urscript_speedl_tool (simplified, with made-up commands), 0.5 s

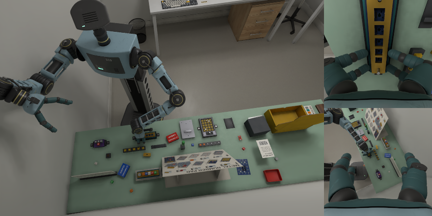R -475 655 310, 63 76 -16, -29 4 -96, 112, tips 19 -66 131, 19 66 131, -19 66 131, -19 -66 131. L -222 1223 394, 0 100 0, 11 0 -99, 36, tips 19 26 111, 19 -26 110, -19 -26 110, -19 26 110. Base. Camera 2055, -6 89 45, 100 6 0

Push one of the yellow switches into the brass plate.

right: speedl(in_tool([0.000, 0.000, 0.000, 0.00, 0.00, 0.00]), a=5)
right: rq_move(0)
right: set_thumb([0.000, 0.000, 0.000])
right: set_index([0.000, 0.000, 0.000])
right: set_middle([0.000, 0.000, 0.000])
right: set_ring([0.000, 0.000, 0.000])
left: speedl(in_tool([-0.002, 0.001, -0.045, 0.00, 0.01, 0.12]), a=5)
left: rq_move(174)
left: set_thumb([0.000, 0.000, 0.000])
left: set_index([0.000, 0.000, 0.000])
left: set_middle([0.000, 0.000, 0.000])
left: set_ring([0.000, 0.000, 0.000])
set_base([0.000, 0.000, 0.000])
